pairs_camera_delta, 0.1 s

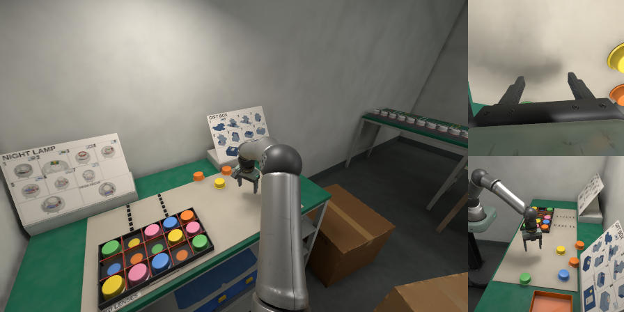R 68 157 947, 7 80 60, -81 -31 50, 79. Base. Camera 709, 0 -86 -52

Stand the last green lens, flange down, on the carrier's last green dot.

position x=+47 y=-12 z=+22 rotation rx=-0.5 ry=+1.3 rz=+0.8
